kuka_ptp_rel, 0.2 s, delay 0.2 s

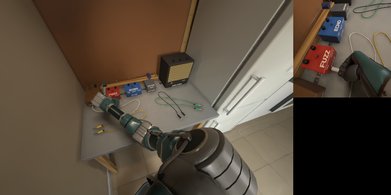R joints 33 9 -13 67 -17 -84 146, 676 -265 42, 69 1 -72, -43 -80 -42, 0, tips 14 40 124, 16 55 126, 6 43 72, -10 40 64, -21 39 58. Torso joints 723. Base. Head -46 47. Camera 107 -59 684, 47 -49 -74, -72 -69 0

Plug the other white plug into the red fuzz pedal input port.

PTP_REL {A1 0.65, A2 -0.01, A3 0.08, A4 -1.07, A5 0.05, A6 0.49, A7 -0.07}
SET_middle({middle_x 0.0, middle_y 0.0, middle_z -0.9})
SET_ring({ring_x 0.1, ring_y -0.3, ring_z -1.0})
SET_base({forward -0.3, left 0.1, turn_left -0.02})
